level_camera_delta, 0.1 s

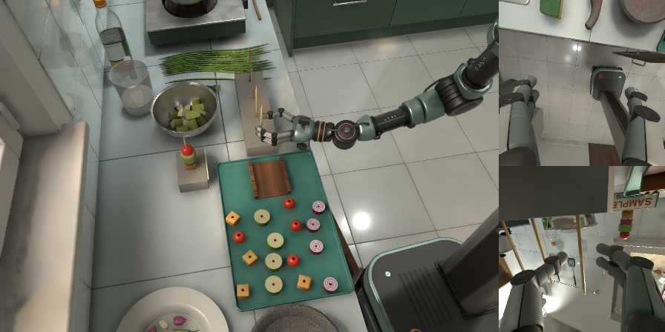R 15 910 771, -98 2 22, -22 -2 -98, 42, tips 0 -30 146, 12 29 146, -12 29 147. L 361 736 28, 0 100 0, -25 0 97, 126, tips 0 75 145, 12 -74 147, -12 -74 147. Base. Camera 1014, -2 82 57, 100 3 0

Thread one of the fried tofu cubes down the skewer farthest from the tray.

R502498500500500500501t500499499i500500500m500501500 L500500500500500500500 B500500500
